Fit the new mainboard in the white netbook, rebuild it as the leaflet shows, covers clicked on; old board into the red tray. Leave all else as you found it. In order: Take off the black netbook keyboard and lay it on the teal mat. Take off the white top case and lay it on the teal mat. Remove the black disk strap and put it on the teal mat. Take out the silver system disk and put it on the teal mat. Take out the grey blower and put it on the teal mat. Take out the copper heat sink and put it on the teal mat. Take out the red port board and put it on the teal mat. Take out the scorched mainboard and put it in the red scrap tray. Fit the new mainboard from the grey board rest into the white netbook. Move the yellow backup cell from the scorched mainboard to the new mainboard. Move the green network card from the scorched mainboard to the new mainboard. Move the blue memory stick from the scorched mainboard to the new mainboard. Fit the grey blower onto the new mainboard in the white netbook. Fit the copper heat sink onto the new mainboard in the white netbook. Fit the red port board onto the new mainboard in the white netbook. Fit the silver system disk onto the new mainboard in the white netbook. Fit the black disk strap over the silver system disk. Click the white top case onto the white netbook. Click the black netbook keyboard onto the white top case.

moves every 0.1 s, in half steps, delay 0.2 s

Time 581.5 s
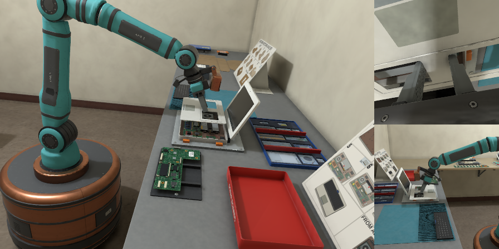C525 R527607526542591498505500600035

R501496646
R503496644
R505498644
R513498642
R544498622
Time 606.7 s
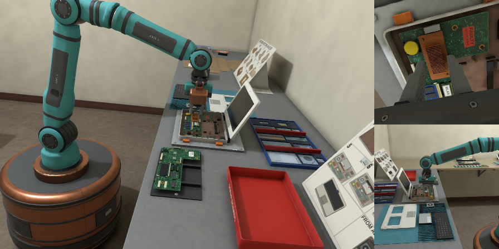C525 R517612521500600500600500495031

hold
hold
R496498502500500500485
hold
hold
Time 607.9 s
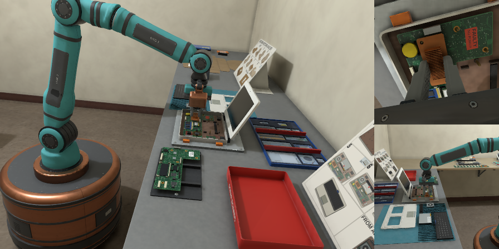C525 R517613521500600500600500496021

R441482615
R436492627
R432498631
R432506629
R435514621
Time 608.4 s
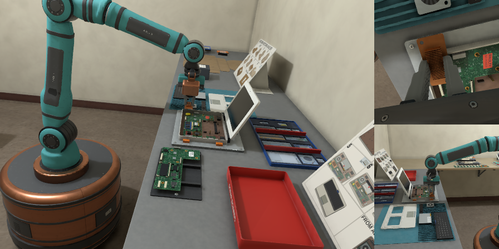C525 R508608538500600499600500495021

R448532598
R461546572
R478552543
R489546521
R494528508
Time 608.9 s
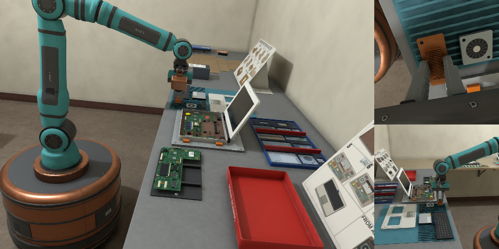C525 R497612560500600500600500496021

hold
hold
R498500502
hold
hold
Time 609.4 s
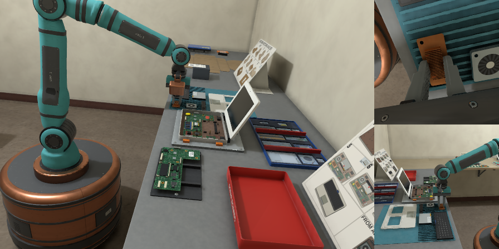C525 R496618563500600500600500496021

R498500500500500500510
hold
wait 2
R498488502
R498472500
R499456488
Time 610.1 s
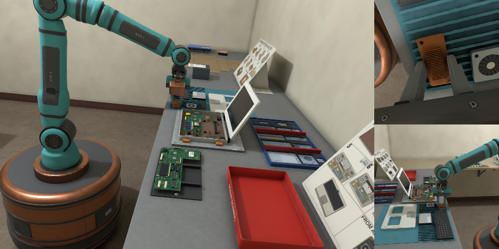C525 R496618562500600500600500496031

R505446466
R509450436
R514464407
R517476385
R519488373
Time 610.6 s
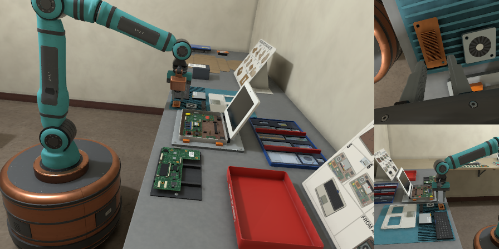C525 R497610556500600500600500496031

R520494367
R522496365
R522498365
R520498365
R520498363
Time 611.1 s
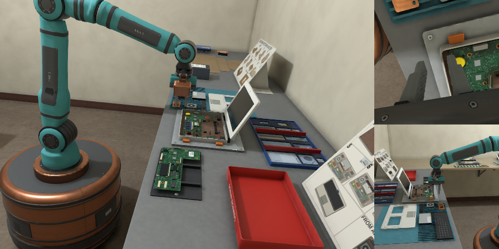C525 R501608531500600501600500496031

R520498363
R520496365
R520498369
R519496377
R517498391
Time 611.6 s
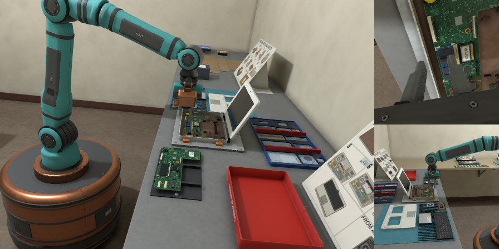C525 R506608503500600501600500496031

R514496409
R509498430
R506496452
R501498472
hold
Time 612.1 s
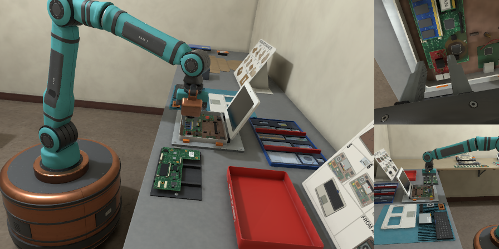C525 R509608483500600501600500496031

hold
hold
hold
R500514502500500500492
R500530502
R500538502
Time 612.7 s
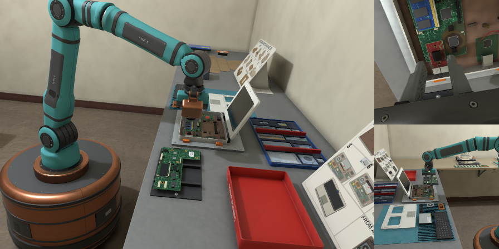C525 R510609481500600500600500496030

R498534502
R496520502
hold
hold
hold
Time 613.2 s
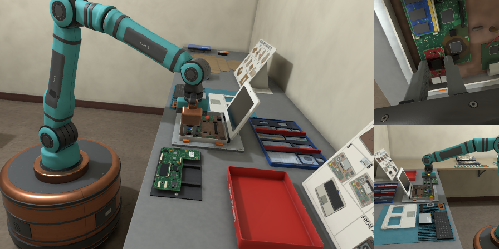C525 R510615481500600500600500496023

R498498500500500498486
hold
hold
hold
R498494502
R498478502
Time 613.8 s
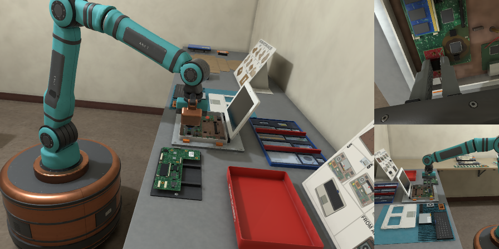C525 R510615481500600500600500496013

R498460506
R499454532
R499458564
R498472600
R499482624
R500492640
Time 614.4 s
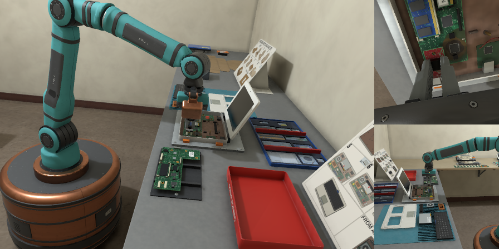C525 R510610485500600500600500496013

R500494646
R500498648
R501498650
R499498650
R499498650
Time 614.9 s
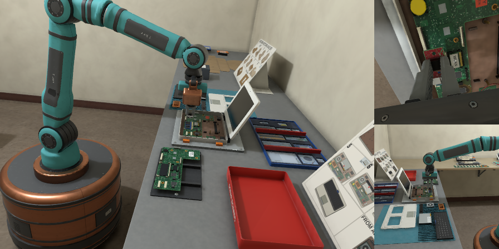C525 R510608511500600500600500496013

R499498650
R501496650
R501498650
R500498648
R500506644
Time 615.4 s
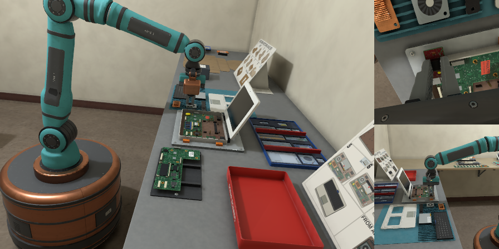C525 R511608541500600500600500496013

R500516634
R499532608
R499546578
R500550546
R499544522
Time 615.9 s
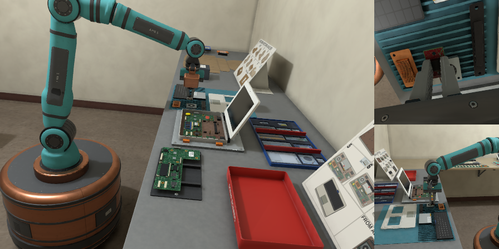C525 R511610569500600500600500496013

R498528508500500500500
hold
hold
hold
R498500502500500500510
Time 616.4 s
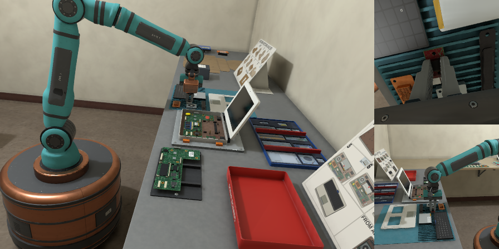C525 R511618575500600500600500496013

hold
hold
hold
R496486500
R498468498
R497452482
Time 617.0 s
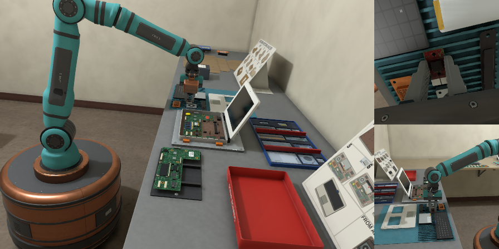C525 R511618575500600500600500496023

R500444454
R501452420
R503466390
R504480368
R506490356
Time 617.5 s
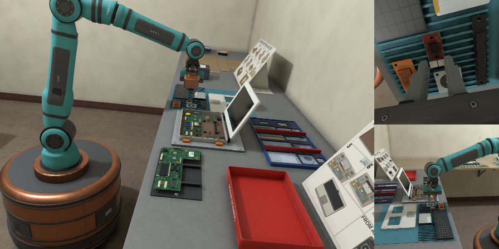C525 R511611569500600500600500496023

R506494352
R506496352
R504498352
R504498352
R504500360
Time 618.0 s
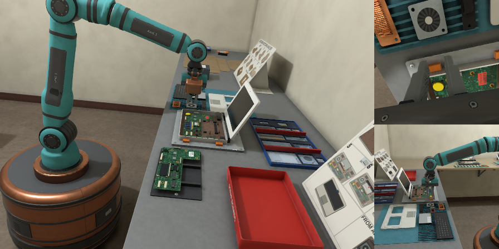C525 R513608541500600501600500496023

R505502374
R504504396
R500510418
R500510446
R499506470
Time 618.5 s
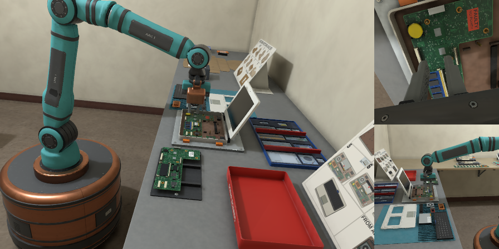C525 R514609514500600501600500496023

hold
hold
hold
hold
R498500500498500500540
R498502500498500500540
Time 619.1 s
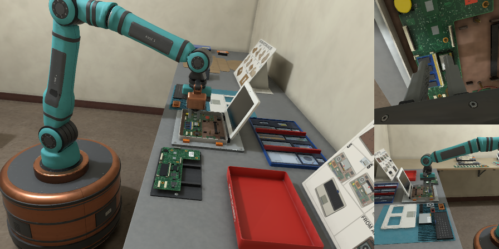C525 R514610506500600500600500496023

R498504500500500500540
R498506502500500500530
R498512502
R498518502
R498522500
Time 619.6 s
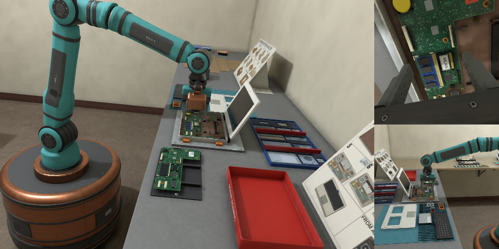C525 R514611506500600500600500496078

R498524500
R498522500
R498516502
hold
R498502502
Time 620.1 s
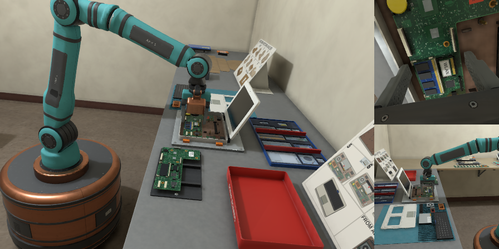C525 R514616506500600500600500496078

hold
hold
R498498500500500500487
hold
hold
hold
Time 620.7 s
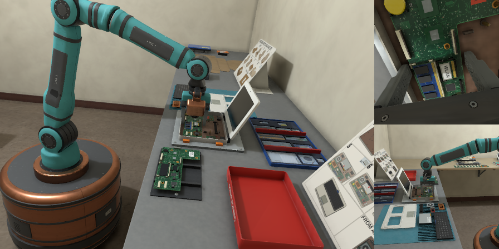C525 R514617506500600500600500496078

R498494502
R496480502
R498462498
R497448480
R500444456
R503454420
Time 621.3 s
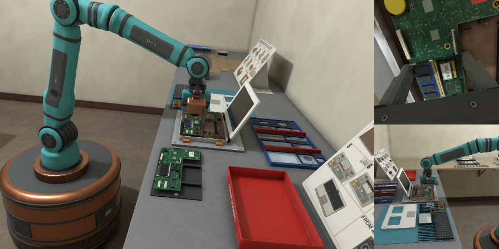C525 R514615506500600500600500496071

R503470392
R505484372
R504492364
R504494362
R506496362
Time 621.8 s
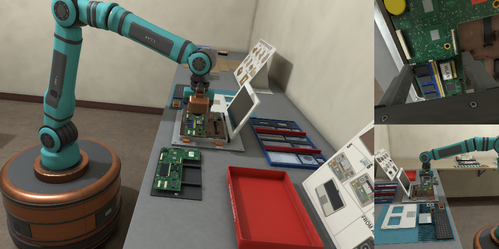C525 R515608488500600500600500496071

R510496361
R514496361
R522496361
R528496363
R538496366
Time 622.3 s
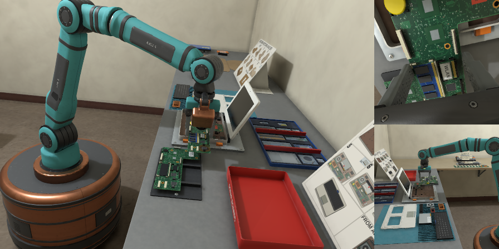C525 R518608459500600500600500496071

R546496368
R555496372
R563498375
R569498381
R575496385500498498500
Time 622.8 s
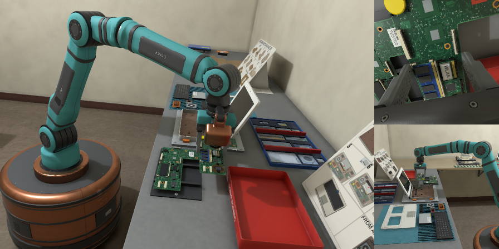C525 R527607432499600500600501496071

R579496387
R582496389
R582498393
R577498397
R567500410
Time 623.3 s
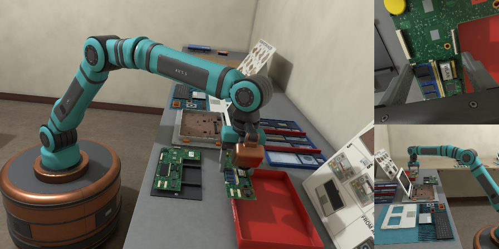C525 R543607409500600500600500497071

R557500424
R544502442
R531504459
R517502475
hold
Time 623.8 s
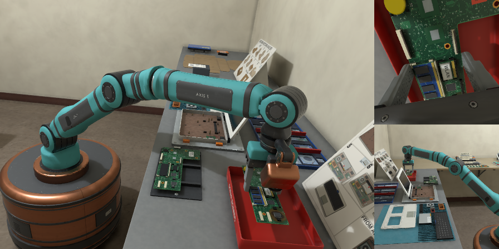C525 R556608392500600500600500497071

hold
hold
R496498502
hold
hold
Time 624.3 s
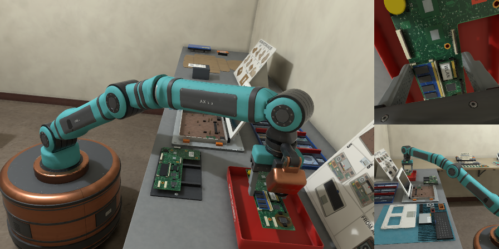C525 R558608389500600500600500497071

hold
hold
hold
R498494502
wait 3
R486508502
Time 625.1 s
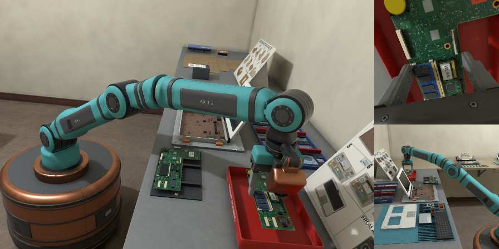C525 R558609389500600500600500497071

R478522503500502500500
R476538503
R484548503
R492550500
R498540500
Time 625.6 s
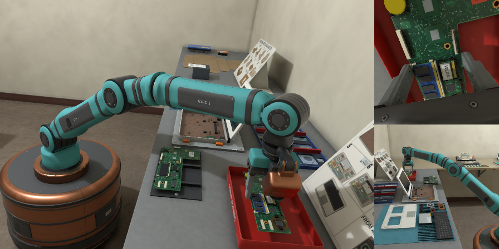C525 R556612389500600500600500496071

R498522502
R498508502
hold
hold
R498498502500500500510
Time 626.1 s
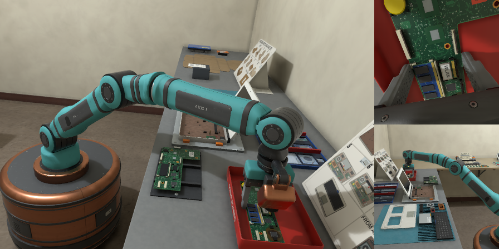C525 R555620389500600500600500496071

R496498502500500500508
hold
hold
R498496500
R498480500
